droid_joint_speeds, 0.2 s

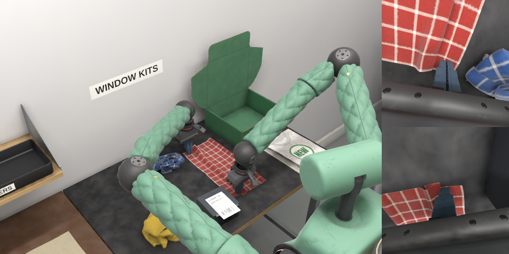R joints -56 143 51 135 91 -59 90, 549 -113 15, 10 0 -99, -1 100 0, 0. L joints 97 10 -103 72 106 -84 60, 868 -117 14, -11 0 -99, -1 100 0, 1. Torso joints 491. Base. Camera -289 776 1223, 63 -50 -59, -62 -78 -2

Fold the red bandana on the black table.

[0.06, -0.01, 0.03, 0.00, 0.10, -0.03, -0.05, 0.86, 0.02, 0.01, 0.03, 0.00, 0.01, -0.03, 0.00, 0.94, 0.000, 0.000, 0.000, 0.00]
